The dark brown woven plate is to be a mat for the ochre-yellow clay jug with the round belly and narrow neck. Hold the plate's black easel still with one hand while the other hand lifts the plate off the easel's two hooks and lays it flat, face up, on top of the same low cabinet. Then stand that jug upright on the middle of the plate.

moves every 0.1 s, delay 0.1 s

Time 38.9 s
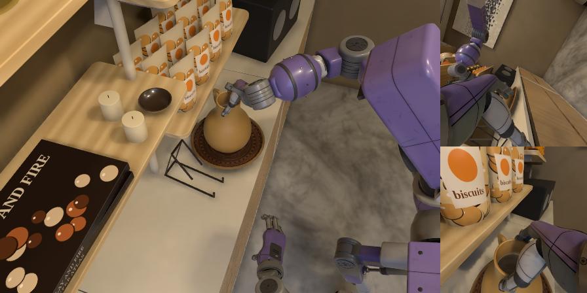C552 R505715462451587511523500597076t515502625i521594626m503594625r488590622e593665456 L529747358473579555456541420096t515509624i521398625m504398625r488397622e536685247

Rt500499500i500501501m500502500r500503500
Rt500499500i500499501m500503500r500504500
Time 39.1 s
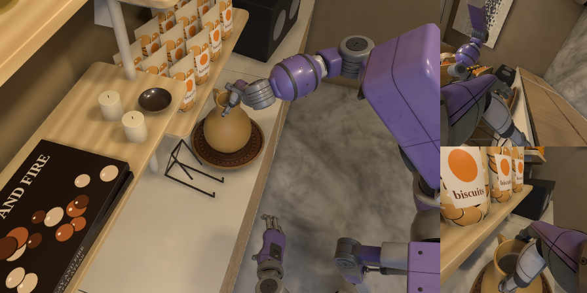C552 R505715461451587511523500597079t515502625i521596626m503595625r488592622e593665456 L529747358473579555456541420096t515509624i521398625m504398625r488397622e536685247

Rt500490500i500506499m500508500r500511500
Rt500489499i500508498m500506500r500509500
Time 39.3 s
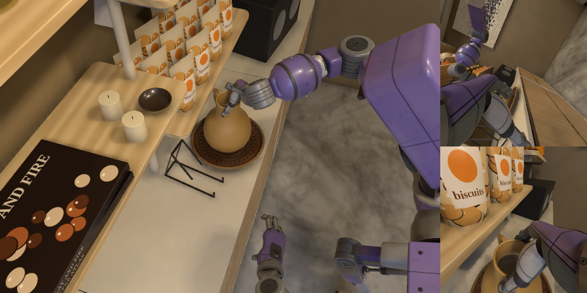C552 R506715462451587511523500597082t515500625i521598627m503597625r488595622e593665456 L529747358473579555456541420096t515509624i521398625m504398625r488397622e536685247

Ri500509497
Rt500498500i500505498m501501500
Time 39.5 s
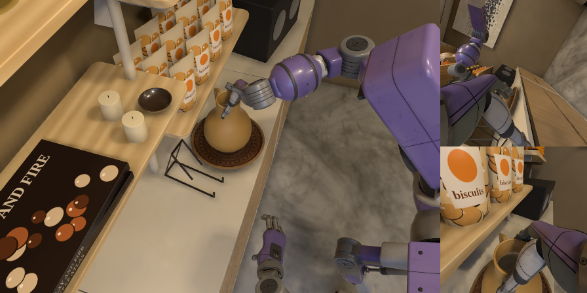C552 R506715461451587511523500597096t515492624i521605624m503602625r487602622e593665456 L530747358473579555456541420096t515509624i521398625m504398625r488397622e536685247

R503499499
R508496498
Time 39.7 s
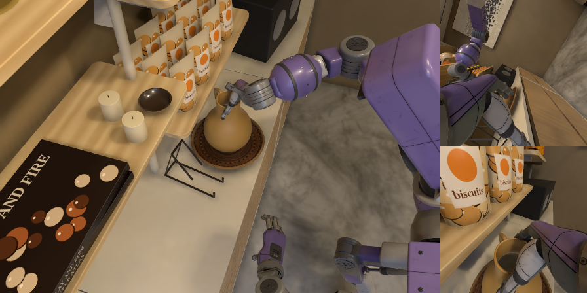C552 R506715461451587511522501597096t515490624i521607624m504602625r487602622e593665456 L529747358473579555456541420096t515509624i521398625m504398625r488397622e536685247

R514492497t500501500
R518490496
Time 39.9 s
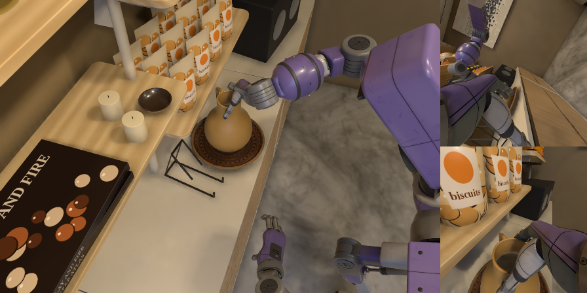C552 R508714461451587511522501597096t515491624i521607624m504602625r487602622e595664457 L529747358473579555456541420096t515509624i521398625m504398625r488397622e536685247

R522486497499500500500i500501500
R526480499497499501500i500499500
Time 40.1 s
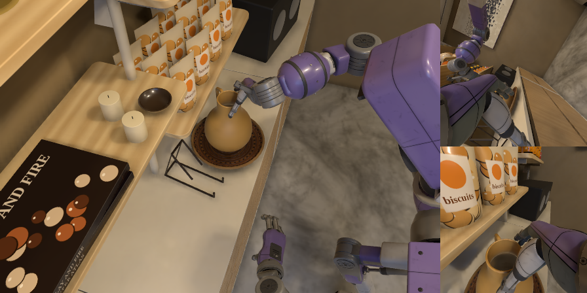C552 R512711460451587511522501597096t515491624i521607624m504602625r487602622e598664458 L529747358473579556456541420096t515509624i521398625m504398625r488397622e536685247

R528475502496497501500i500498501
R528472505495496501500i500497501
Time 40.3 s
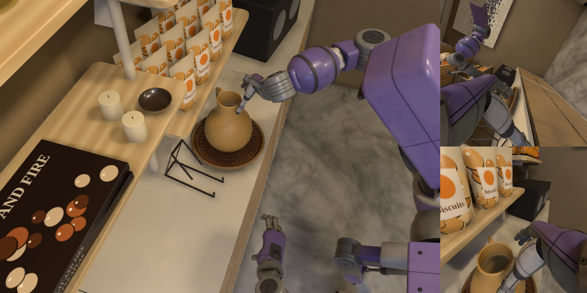C552 R518706460450586508521503598096t515491624i521606624m504602625r487602622e604662460 L529747358473579556456541420096t515509624i521398625m504398625r488397622e536685247

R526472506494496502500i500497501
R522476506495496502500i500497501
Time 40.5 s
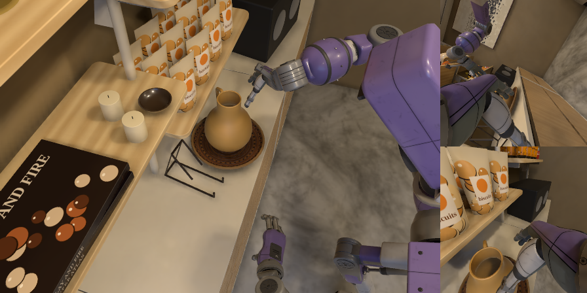C552 R524700461449586503518507598096t515491624i521604625m504602625r487602622e612660462 L529747358473579556456541420096t515509624i521398625m504398625r488397622e536685247

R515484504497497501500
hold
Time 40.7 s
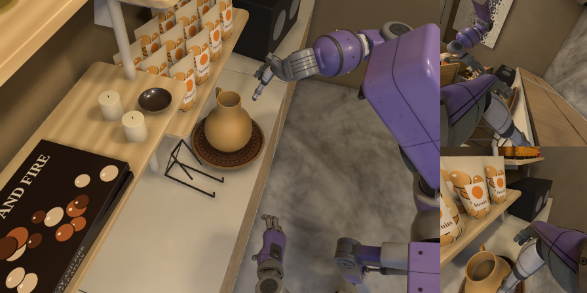C552 R529695462448585499515511598096t515491624i521603625m504602625r487602622e619658463 L530747358473579556456541420096t515509624i521398625m504398625r488397622e536685247

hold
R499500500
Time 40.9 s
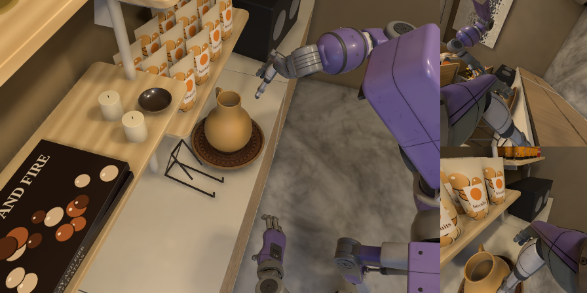C552 R530694462448585498515512598096t515491624i521602625m504602625r487602622e622658463 L529747358473579555456541420096t515509624i521398625m504398625r488397622e536685247

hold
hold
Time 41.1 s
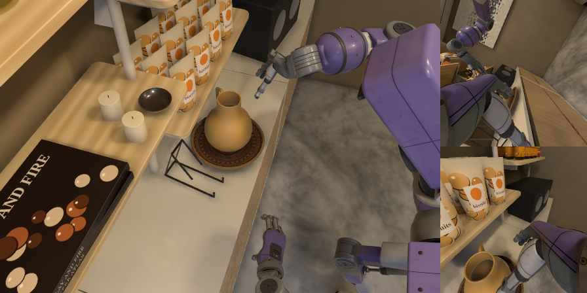C552 R530694462448585498515512598096t515492624i521602625m504602625r487602622e622658463 L530747358473579555456541420096t515509624i521398625m504398625r488397622e536685247

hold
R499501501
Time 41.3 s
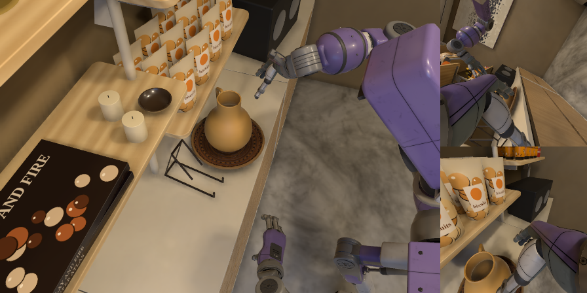C552 R530694462448585498515511598096t515492624i521602625m504602625r487602622e622658463 L530747358473579555456541420096t515509624i521398625m504398625r488397622e536685247

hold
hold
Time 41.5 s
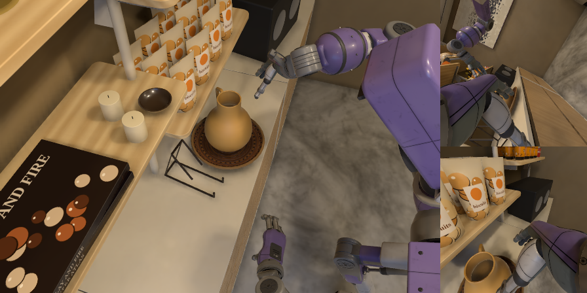C552 R529695462448585498515511598096t515491624i521602625m504602625r487602622e621658463 L529747358473579555456541420096t515509624i521398625m504398625r488397622e536685247

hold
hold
